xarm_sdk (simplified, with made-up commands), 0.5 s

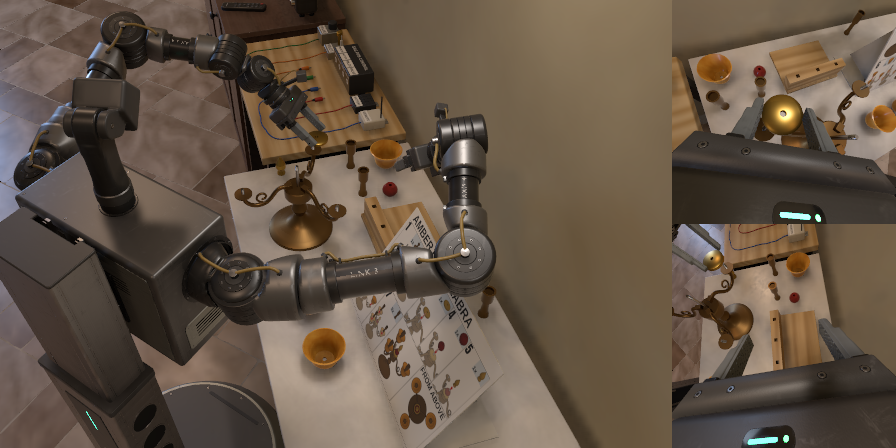R 597 -327 298, 39 54 -74, 81 -59 -1, 92. L 619 -23 231, 20 -68 -71, -96 -28 -1, 55. Base. Camera -399 -776 1215, 57 39 -72, 56 -83 -1
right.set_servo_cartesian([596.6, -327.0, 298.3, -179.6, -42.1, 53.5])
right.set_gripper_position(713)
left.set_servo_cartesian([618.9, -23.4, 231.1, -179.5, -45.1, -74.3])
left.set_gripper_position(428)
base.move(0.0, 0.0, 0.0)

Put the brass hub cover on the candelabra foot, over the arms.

right.set_servo_cartesian([682.4, -277.8, 216.4, -180.2, -36.5, 55.6])
right.set_gripper_position(617)
left.set_servo_cartesian([521.4, -41.6, 265.7, -179.5, -45.4, -72.6])
left.set_gripper_position(351)
